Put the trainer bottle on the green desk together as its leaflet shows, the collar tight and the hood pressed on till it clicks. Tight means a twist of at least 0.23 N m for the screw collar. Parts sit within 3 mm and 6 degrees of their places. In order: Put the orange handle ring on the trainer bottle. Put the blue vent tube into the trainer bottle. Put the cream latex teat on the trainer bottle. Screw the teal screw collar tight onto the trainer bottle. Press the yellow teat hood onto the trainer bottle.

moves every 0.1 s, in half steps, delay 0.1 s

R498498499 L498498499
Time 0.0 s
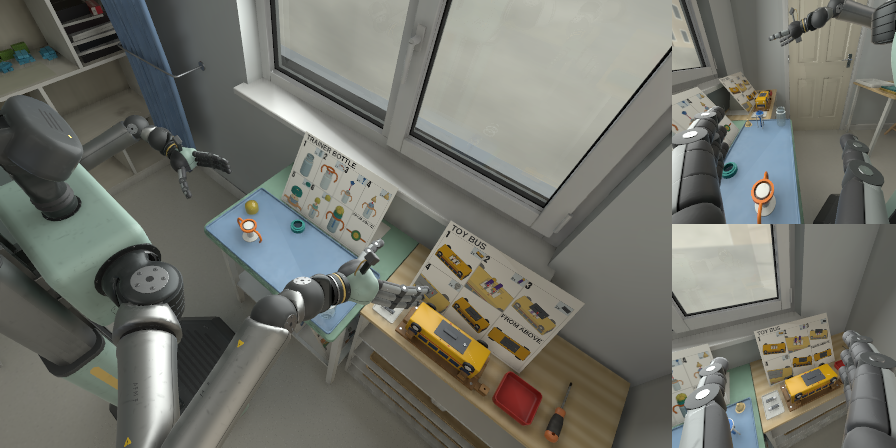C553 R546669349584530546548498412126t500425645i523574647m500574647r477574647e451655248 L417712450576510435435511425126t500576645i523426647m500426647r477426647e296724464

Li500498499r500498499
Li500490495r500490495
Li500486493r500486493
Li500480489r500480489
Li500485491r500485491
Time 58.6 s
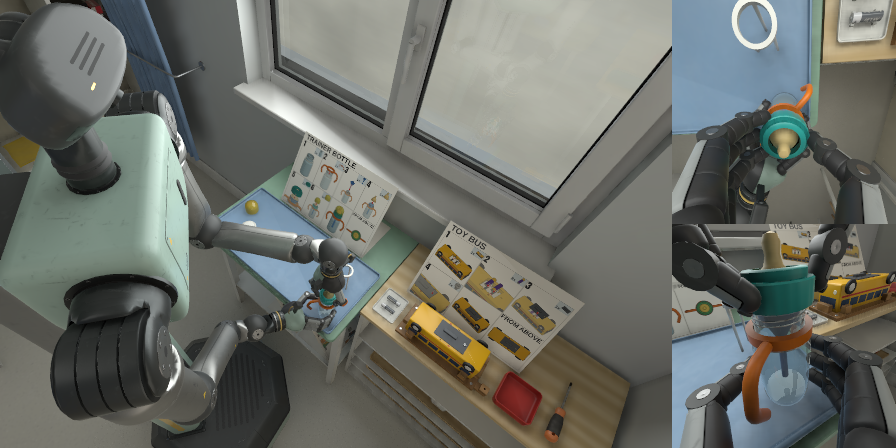C553 R511774373589522539540502408051t500465644i523533646m500534647r477533647e442706292 L513752374499600502565502424049t500534645i523476646m500468646r477478646e427706396

L494502500
L495498496
L500498496
L503500497
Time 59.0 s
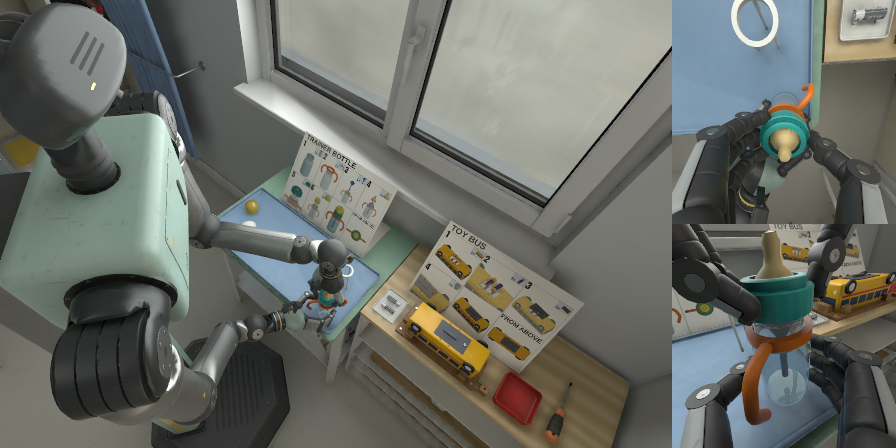C553 R511774373589522539540502408051t500465644i523533646m500534647r477533647e441706292 L512753374500600502565502424049t500534645i523476646m500468646r477478646e427706396

R500500500 L504498500
L504498501
L500498504
L497498503
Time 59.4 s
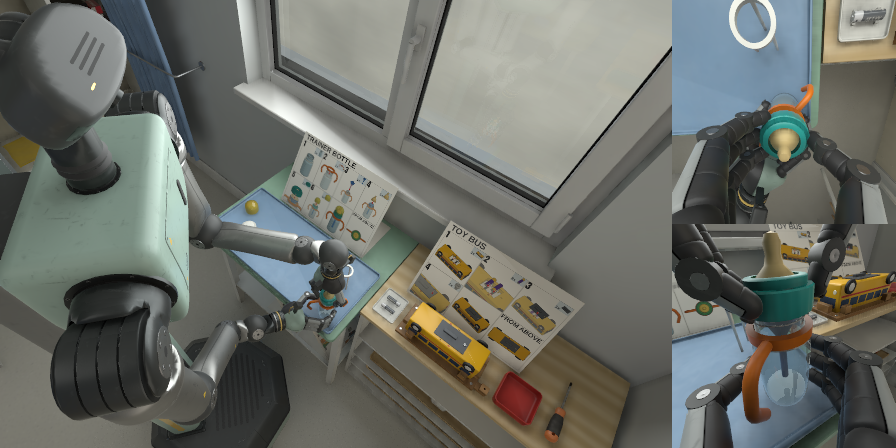C553 R511774373589522539539502408051t500465644i523533646m500534647r477533647e442706292 L513753374499600502565502424049t500534645i523476646m500468646r477478646e427706396

L493498502
L494498500
L495498496
hold
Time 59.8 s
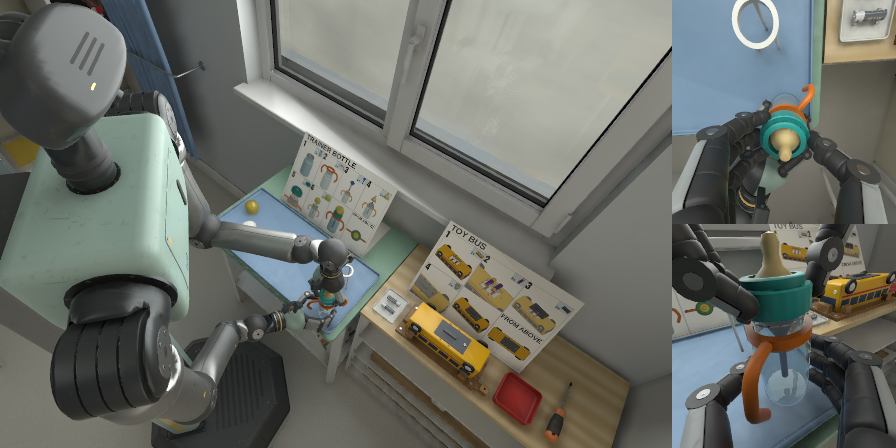C553 R511774373589522539540502408051t500465644i523533646m500534647r477533647e442706292 L512753375500600502565502424049t500534645i523476646m500468646r477478646e426706396

L501500498
L500502500
L500504500
L498504499
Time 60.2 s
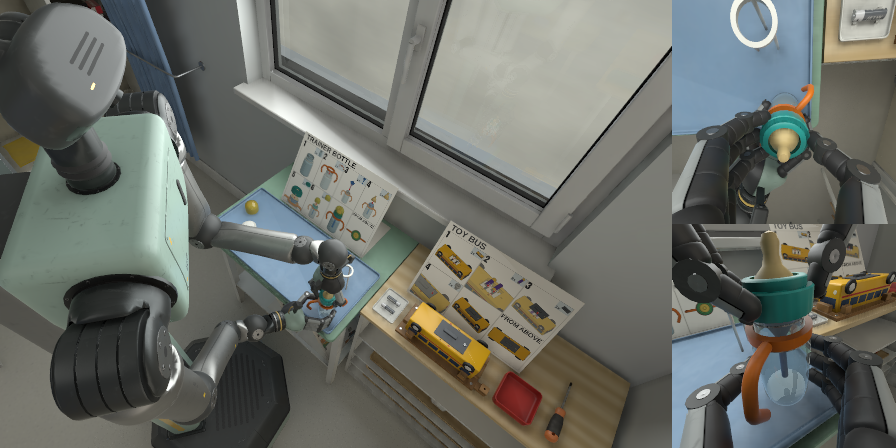C553 R511774373589522539540502408051t500465644i523533646m500534647r477533647e442706292 L512753374499600502565502424049t500534645i523476646m500468646r477478646e427706396

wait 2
L498498499
L498494499
L501494498
L503494499
hold
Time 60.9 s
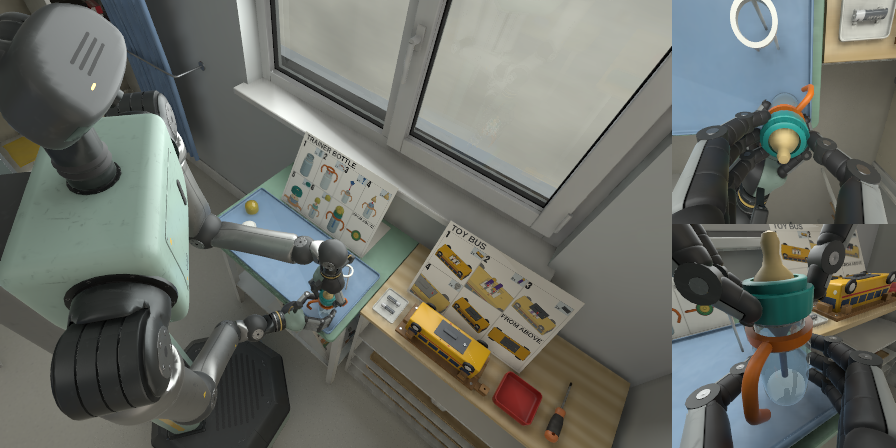C553 R511774373589522539540502408051t500465644i523533646m500534647r477533647e442706292 L513753374499600502565502424049t500534645i523476646m500468646r477478646e427706396

hold
L498498499
L496500500
L496502500
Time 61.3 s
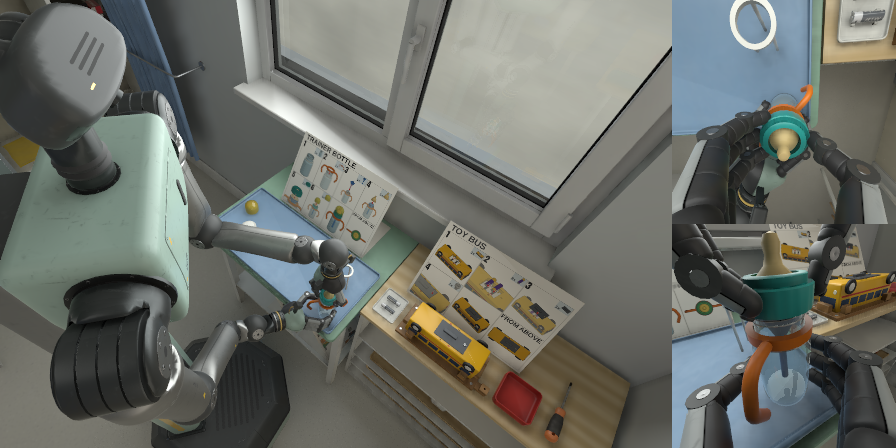C553 R511774373589522539540502408051t500465644i523533646m500534647r477533647e442706292 L513753374499600502565502424049t500534645i523476646m500468646r477478646e427706396

L496506499
L498504499
Lt500471491i500515495m500517495r500515495
hold
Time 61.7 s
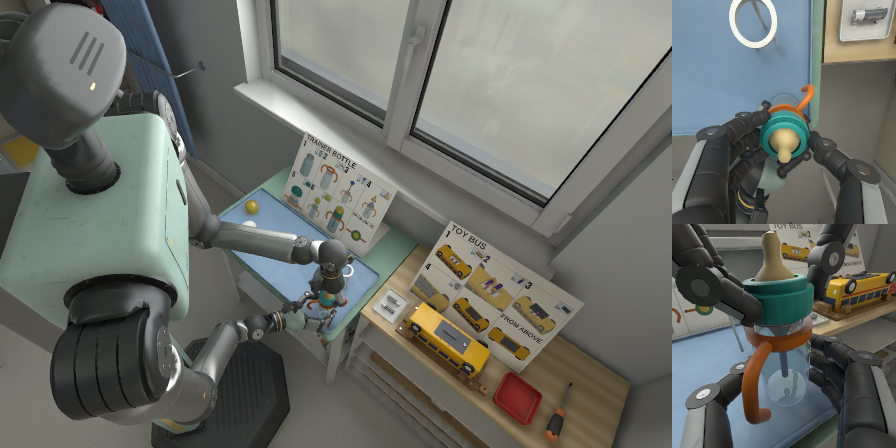C553 R511774373589522539540502408051t500465644i523533646m500534647r477533647e442706292 L513753375499600502565502424049t500534645i523476646m500468646r477478646e427706396

hold
L498496499
L498494499
L498494499
hold
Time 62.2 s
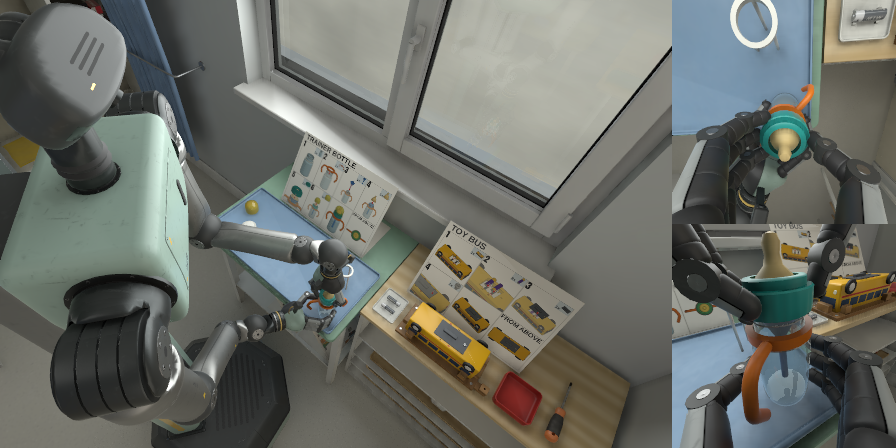C553 R511774373589523539540502408051t500465644i523533646m500534647r477533647e442706292 L513753374499600502565502424049t500534645i523476646m500468646r477478646e427706396

hold
hold
L497498497
hold
hold
